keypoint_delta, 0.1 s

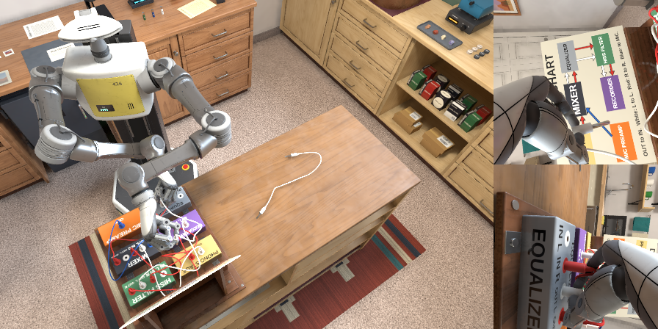R -317 1220 621, -34 60 -73, 90 -3 -44, 0, tips 18 39 120, 19 64 122, 7 47 72, -11 46 64. L -195 996 389, 79 59 -18, 22 0 98, 2, tips 17 -37 122, 19 -62 123, 7 -48 70, -11 -46 62. Base. Camera 1288, 1 83 55, 100 -2 0

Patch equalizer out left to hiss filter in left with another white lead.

R500501501488498504511497492t498490502i499508501m500500506r500498506 L501500499499500496501500505t500496498i500505498m500500500r500500500 B500500500
